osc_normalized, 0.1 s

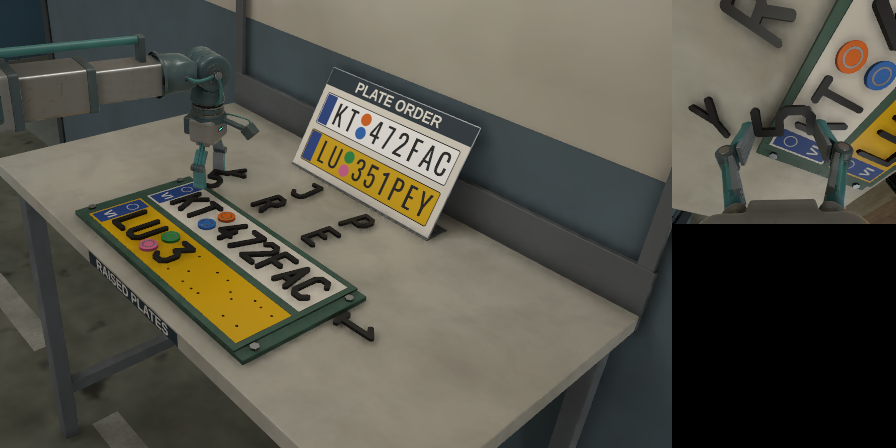R 715 -72 44, 1 0 -100, -87 -49 -1, 73. Camera -6 -1157 710, 61 60 -51, 73 -68 7

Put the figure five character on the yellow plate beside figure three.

[-0.129, -0.114, 0.000, -0.008, 0.003, -0.086, -0.33]
